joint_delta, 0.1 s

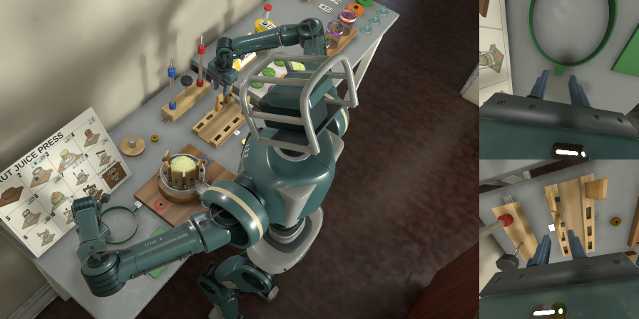R joints 105 53 -125 93 -82 67 125, 480 -325 146, 0 0 -100, -100 0 0, 34. L joints 82 66 -112 95 -97 61 -58, 427 384 49, 1 0 -100, -100 0 -1, 39. Torso joints 454. Base. Camera -175 659 1395, 26 -50 -82, -80 -59 11

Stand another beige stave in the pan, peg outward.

R455499526488477491503500 L498498499498499497500500 T502 B500500500
